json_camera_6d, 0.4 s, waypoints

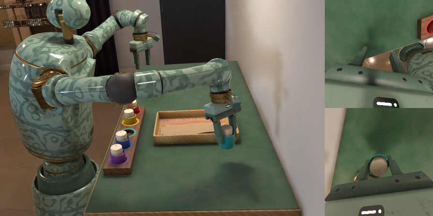R 205 91 1076, 18 94 27, -83 30 -48, 48. L -91 -205 1598, 7 90 43, -61 38 -70, 64. Base. Camera 1467, -8 -90 -44
{"right": {"position": [0.205, 0.091, 1.076], "rotation": [0.534, 0.140, -0.834, -0.826, 0.298, -0.479], "gripper": 0.048}, "left": {"position": [-0.091, -0.205, 1.598], "rotation": [0.791, 0.216, -0.573, -0.608, 0.379, -0.697], "gripper": 0.064}, "base": [0.000, 0.000, 0.000]}

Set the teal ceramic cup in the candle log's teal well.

{"right": {"position": [0.204, 0.090, 1.076], "rotation": [0.537, 0.134, -0.833, -0.821, 0.307, -0.481], "gripper": 0.043}, "left": {"position": [-0.092, -0.206, 1.598], "rotation": [0.786, 0.219, -0.579, -0.615, 0.383, -0.690], "gripper": 0.064}, "base": [-0.047, 0.000, 0.000]}
